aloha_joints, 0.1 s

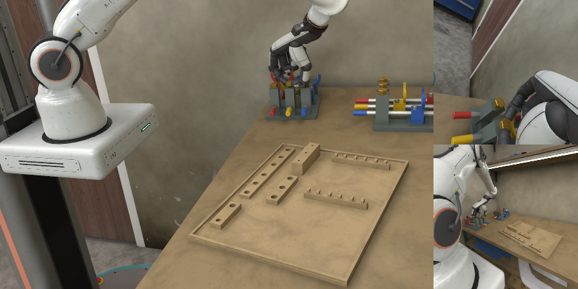R joints -31 49 70 5 98 -160, 503 413 94, -2 4 -100, -86 51 4, 5, tips 24 47 154, 26 83 156, 9 64 89, -15 61 79, -31 60 72. Torso joints 546. Base. Camera 798 -847 541, -36 83 -42, 93 34 -13
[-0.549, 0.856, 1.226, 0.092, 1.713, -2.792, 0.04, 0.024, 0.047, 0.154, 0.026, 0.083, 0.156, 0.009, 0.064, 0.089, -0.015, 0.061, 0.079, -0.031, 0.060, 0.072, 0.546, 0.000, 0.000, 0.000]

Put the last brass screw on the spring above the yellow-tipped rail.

[-0.517, 0.735, 1.441, 0.336, 1.409, -2.540, 0.00, 0.026, 0.059, 0.149, 0.028, 0.072, 0.151, 0.009, 0.063, 0.090, -0.015, 0.062, 0.079, -0.031, 0.060, 0.072, 0.546, 0.000, 0.000, 0.000]
